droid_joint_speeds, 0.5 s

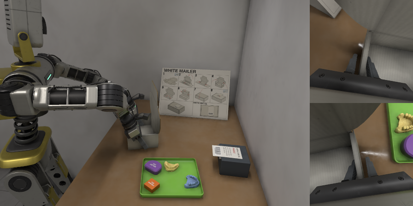R joints 92 14 -125 97 54 -62 104, 489 -67 23, 47 -10 -87, -8 -99 7, 26. L joints 55 39 -76 101 35 -74 59, 510 160 23, 49 3 -87, -9 -99 -8, 26. Torso joints 468. Base. Camera 336 -946 641, 21 89 -41, 97 -23 -1

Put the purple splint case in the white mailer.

[0.04, 0.05, 0.04, 0.06, 0.01, 0.01, 0.00, 0.76, 0.02, 0.04, 0.05, 0.05, 0.09, 0.01, -0.02, 0.76, 0.002, 0.000, 0.000, 0.000]
